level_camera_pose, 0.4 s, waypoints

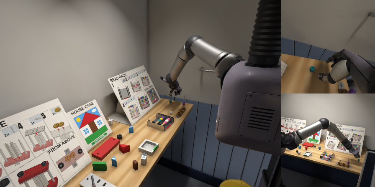R 228 450 1107, -19 93 32, 86 0 51, 23, tips 13 14 104, 13 64 105, 6 36 62, -8 34 55. Base. Camera 522, -1 36 93, 100 2 0
R557612527481593532586500551023t500500500i500500500m500500500r500500500 B500500500

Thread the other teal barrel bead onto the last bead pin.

R555617532482592534589500546024
